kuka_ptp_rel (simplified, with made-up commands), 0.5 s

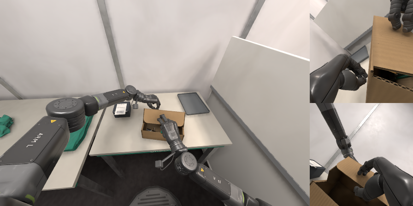R joints 1 31 -45 126 -60 -40 76, 417 -66 173, 82 22 -53, 51 15 85, 35, tips 15 24 124, 24 70 125, 6 78 124, -10 40 65, -21 39 58. L joints 82 12 -105 51 -28 41 102, 576 -55 128, 4 -31 -95, -13 94 -31, 0, tips 15 -42 124, 24 -50 125, 6 -51 125, -10 -41 61, -22 -40 55. Torso joints 346. Base. Camera 78 -7 644, 73 -6 -68, -8 -100 0

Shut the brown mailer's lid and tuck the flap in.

R: PTP_REL {A1 1.59, A2 0.79, A3 -0.86, A4 1.95, A5 8.29, A6 -3.34, A7 -5.47}
R: GRIP(31.6)
R: SET_middle({middle_x 0.5, middle_y -3.4, middle_z 0.6})
L: PTP_REL {A1 0.02, A2 0.18, A3 -0.07, A4 0.45, A5 -0.05, A6 -0.28, A7 0.09}
L: GRIP(0.3)
